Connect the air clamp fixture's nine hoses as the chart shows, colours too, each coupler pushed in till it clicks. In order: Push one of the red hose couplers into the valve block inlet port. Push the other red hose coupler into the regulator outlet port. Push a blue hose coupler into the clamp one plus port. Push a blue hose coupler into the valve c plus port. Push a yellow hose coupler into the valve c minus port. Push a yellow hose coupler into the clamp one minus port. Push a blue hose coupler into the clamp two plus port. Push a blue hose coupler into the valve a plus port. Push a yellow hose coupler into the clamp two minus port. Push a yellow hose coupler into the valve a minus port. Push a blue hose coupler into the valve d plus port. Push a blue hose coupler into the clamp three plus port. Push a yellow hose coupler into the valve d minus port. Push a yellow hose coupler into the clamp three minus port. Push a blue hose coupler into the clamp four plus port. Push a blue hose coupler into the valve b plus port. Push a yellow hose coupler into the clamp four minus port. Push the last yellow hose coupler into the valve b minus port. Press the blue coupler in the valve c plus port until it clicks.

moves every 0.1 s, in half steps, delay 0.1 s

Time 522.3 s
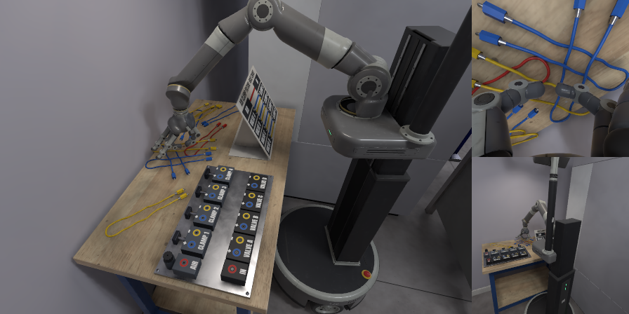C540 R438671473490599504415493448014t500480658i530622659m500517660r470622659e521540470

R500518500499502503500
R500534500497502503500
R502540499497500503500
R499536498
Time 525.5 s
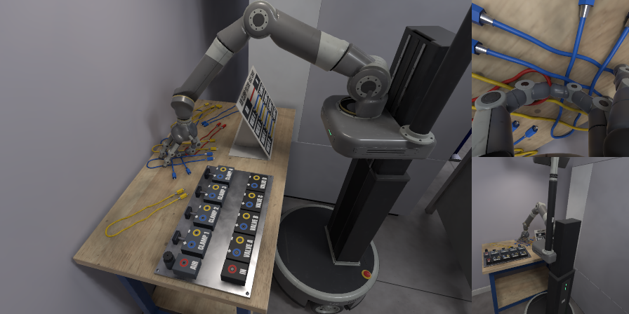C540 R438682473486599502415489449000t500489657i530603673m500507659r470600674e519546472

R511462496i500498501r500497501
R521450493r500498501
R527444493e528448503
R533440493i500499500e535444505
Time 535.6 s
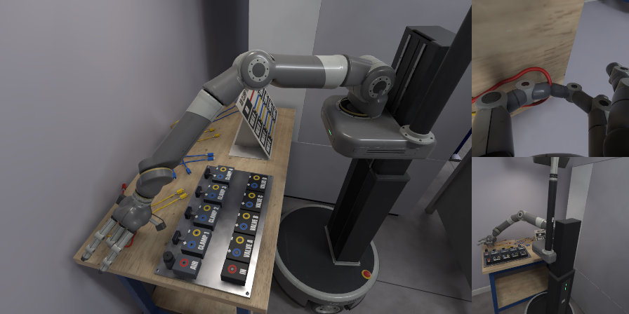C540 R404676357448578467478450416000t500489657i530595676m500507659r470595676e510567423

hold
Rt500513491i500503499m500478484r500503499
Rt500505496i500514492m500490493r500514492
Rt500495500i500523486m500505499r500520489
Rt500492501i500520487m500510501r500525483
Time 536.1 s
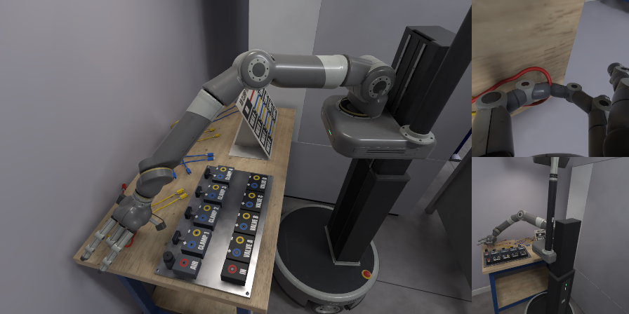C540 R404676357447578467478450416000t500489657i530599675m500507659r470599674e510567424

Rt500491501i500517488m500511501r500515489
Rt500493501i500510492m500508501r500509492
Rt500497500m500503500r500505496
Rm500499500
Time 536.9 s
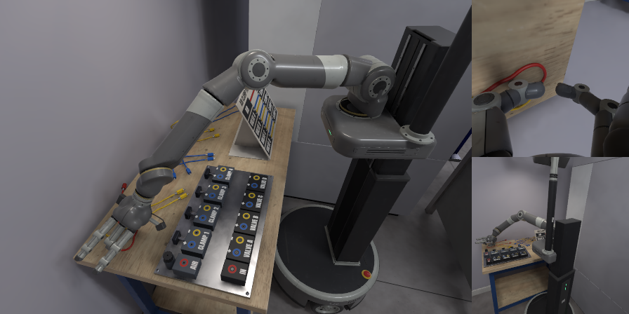C540 R404676357447578467478450416015t500480657i530625657m500518660r470624658e510567424

R503490503
R508472512
R513456519
R515448520
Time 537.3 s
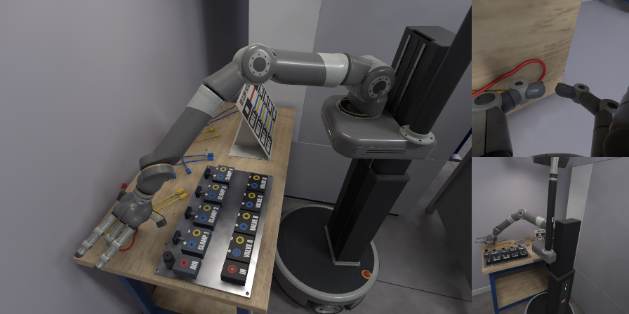C540 R405672358447578467478450416014t500480658i530625657m500518660r470625657e511563424

R515454518
R511464513
R505478509
R501490504
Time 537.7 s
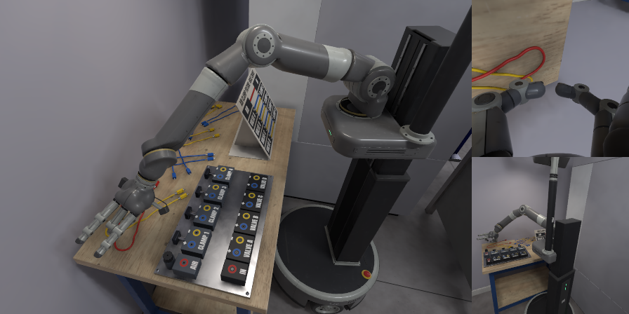C540 R408662362447578467478450416014t500480658i530625657m500518660r470625657e513553428

hold
hold
R503494509501496510500
R505488520501492523500
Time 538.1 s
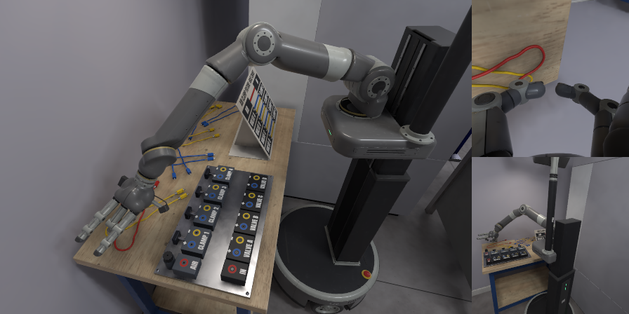C540 R408662362447578467479450416014t500480658i530625657m500518660r470625657e513552429

R508480525502486531500
R509478531504484535500
R505474539505480539500e526470457
R503470546505474540500e511482490
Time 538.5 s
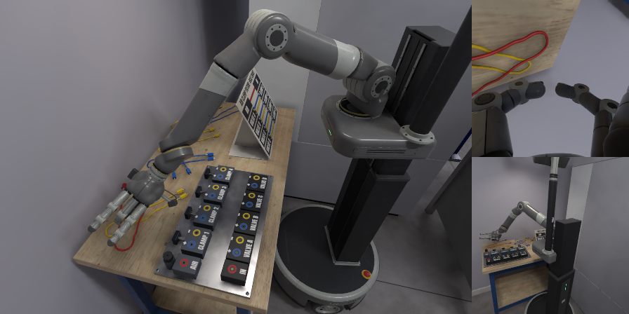C540 R409658367435566462497449414014t500480658i530625657m500518660r470625657e519543420

R503476552507470540500e498494518
R505482551508466535500e488504540
R506490553510462530500
R504496556512458528500
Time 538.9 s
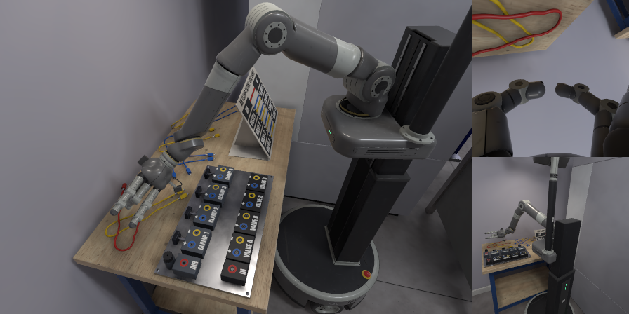C540 R410652379429547448535459416014t500480658i530625657m500517660r470625657e519540423

R503500558514456523500
R503502558518456515500
R502500556520456510500
R504498556525456504500
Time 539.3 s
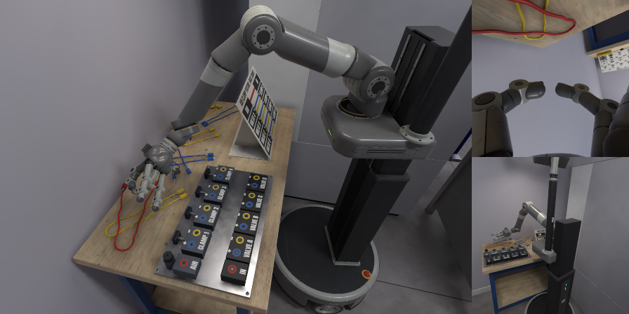C540 R412651391442545432566477428014t500480658i530625657m500517660r470625657e516544434

R502502554530458500500
R501504551531460498500
R500510544533462493500
R501518540538466489500
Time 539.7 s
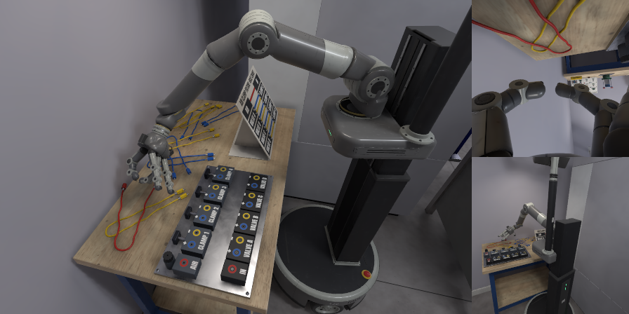C540 R413652402465560429586490449014t500480658i530625657m500517660r470625657e514548438

R501522534540470488500
R499528528542474488500
R498530526544478487500
R498532524546480486500
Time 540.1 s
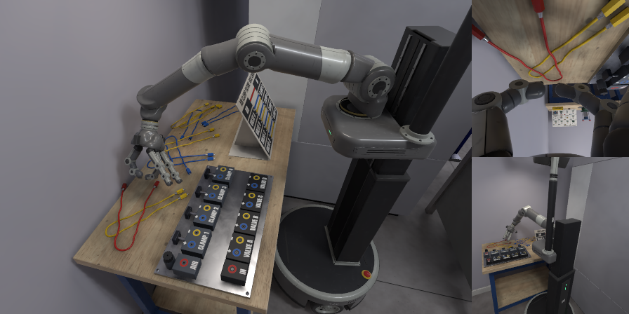C540 R414657410484580442594494465014t500480658i530625657m500517660r470625657e511556434

R498532520546484486500
R500532517546488486500
R500536513538490489500
R501540508527494493500
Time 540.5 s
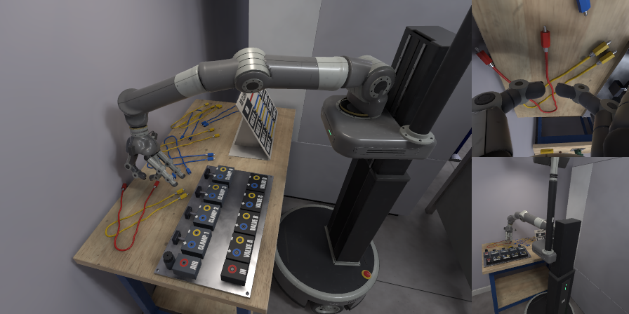C540 R415665416501597475597493477014t500480658i530625657m500517660r470625657e509569428

R500534506516498497500
R499524503
R498514501502500499500
hold
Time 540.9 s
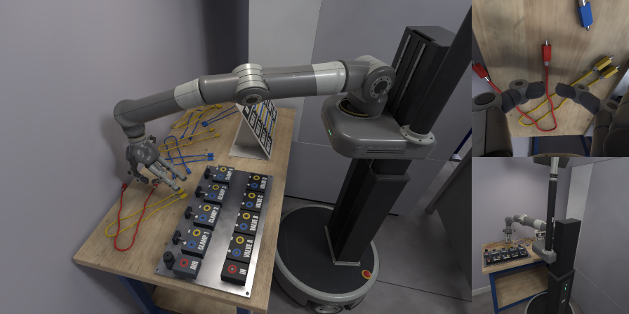C540 R415671417504599485597493478014t500480658i530625657m500517660r470625657e508579427

hold
hold
R501516502499496503500t500501500m500498500
R499534504499494503500i500499500m500497499r500499501
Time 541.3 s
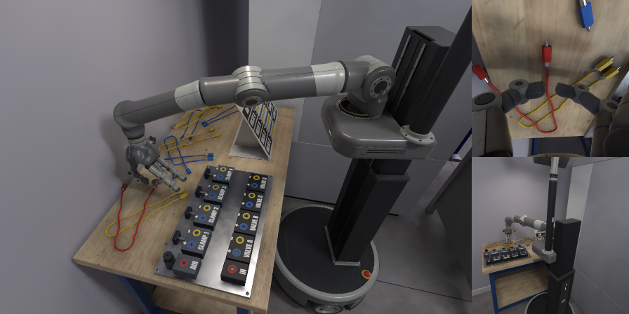C540 R414672417504599485597493478014t500480658i530625657m500517660r470625657e508581428

R500538506t500504498i500497503m500492496r500495505
R499532504500498500500t500501499i500500499m500497499r500499500
R501526502t500504498i500495504m500494497r500496503
R500522500t500500501i500501499m500504502r500503497
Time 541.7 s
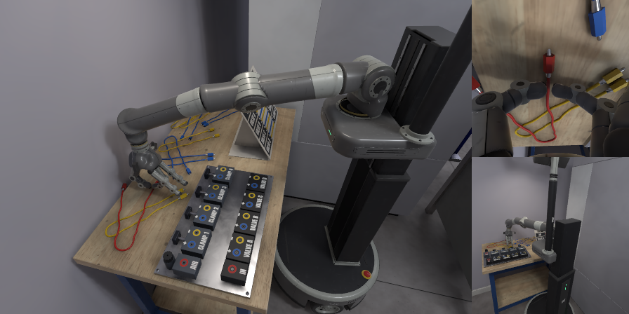C540 R415680418504599485598493481006t500483657i530622659m500512658r470622659e508586429

R498514501i500503497
R500508500i500507494
R500502500
R500502500
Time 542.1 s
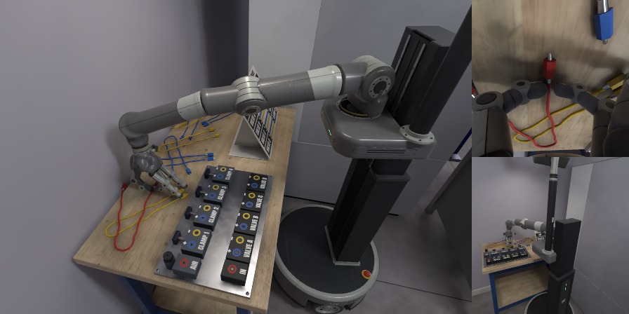C540 R415683418504599485598493481009t500483657i530621661m500515659r470624657e508590431

Ri500503497
R500500500
Rt500504501m500497501
Rm500496501
Rt500505500m500495500
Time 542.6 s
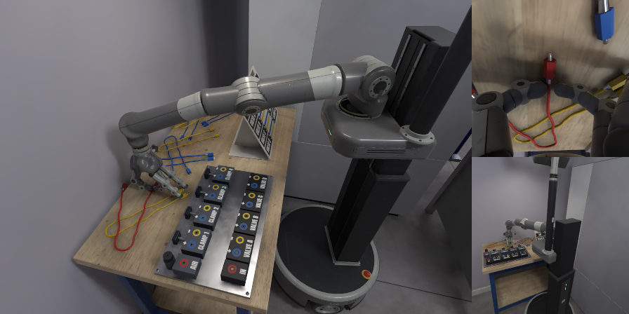C540 R415683418504599485598493481009t500483658i530622659m500516660r470624657e508590431

Rt500505500m500495500
Rm500495500
Rt500504500m500494500
Rt500505499m500493499
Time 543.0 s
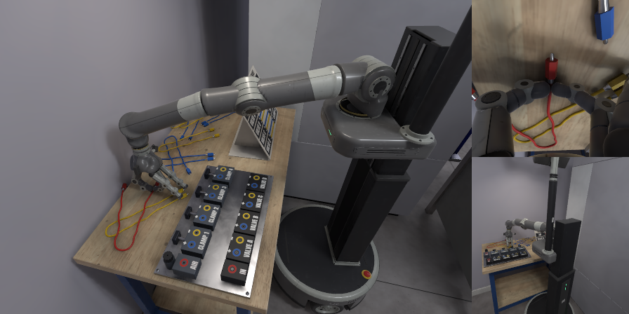C540 R415683418504599485598493481000t500488659i530622660m500511661r470624657e508590431

Rt500507495i500501499m500488493r500497502
Rt500514490i500498502m500478485r500494505
R500496500t500520486i500494505m500470477r500492506
R500488500t500518487i500492506m500473480r500492506
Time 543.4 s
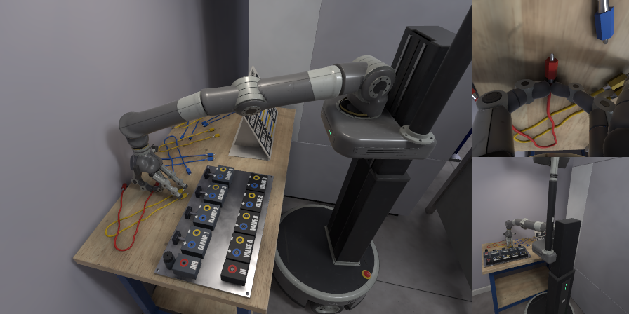C540 R415683418504599485598493481000t500488660i530621660m500510662r470622658e508590431

R500480500t500515490i500490507m500478485r500492506
R500472500t500511492i500492506m500483489r500492505
R500466500t500510493i500492505m500484490r500492505
R500462500i500492505r500492505
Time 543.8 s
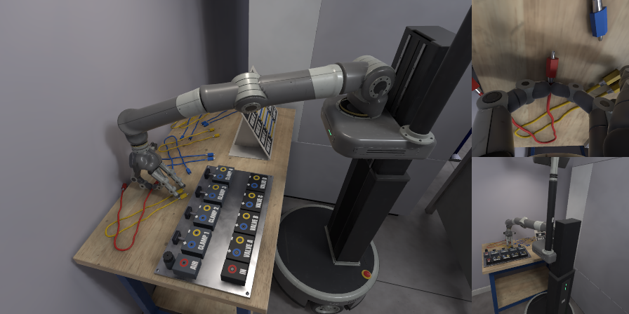C540 R415679418504599485598493481000t500488660i530611668m500510662r470612666e508586429

R501468502i500497502m500483489r500493504
R500476500t500511493i500496502r500493504
R502488499t500512492i500498501m500482488r500494504
Rr500495503
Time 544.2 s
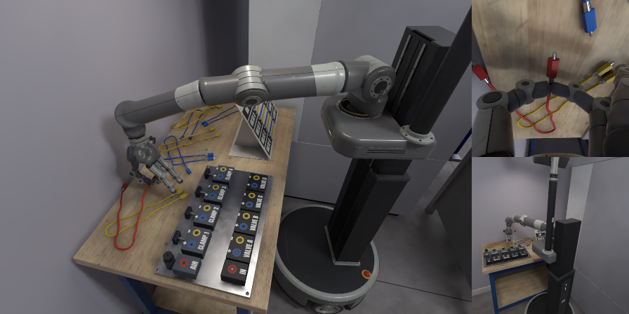C540 R415672418504599485598493481000t500488660i530605672m500510662r470603672e508581428

Ri500498501m500481488r500494503
Rt500513491m500481487r500495503
R502500499i500498501m500480487
R518492483i500498501m500479486r500498501
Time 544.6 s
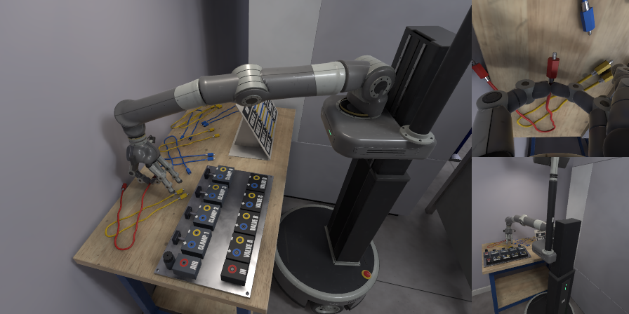C540 R415672418504599485598493481000t500488660i530601674m500510662r470596675e508580427

R538484464t500514491
R557476444t500515490m500477485
R570472434t500517488i500499500m500475482
R577470429t500518487m500472480
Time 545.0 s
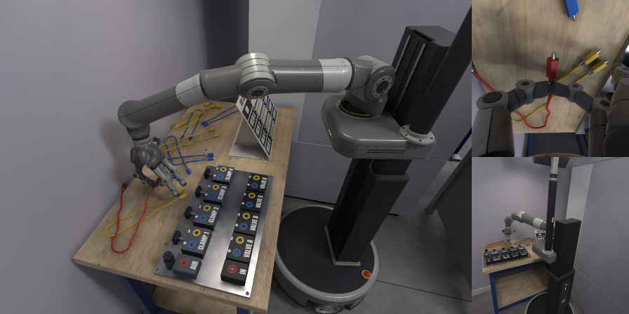C540 R422669411504599484598493481000t500488660i530600675m500510662r470594676e512566416

R581468428t500519486i500498500m500471478
R582468425499498498500i500497501
R582468425496498499500i500496501
R581470428487498498500
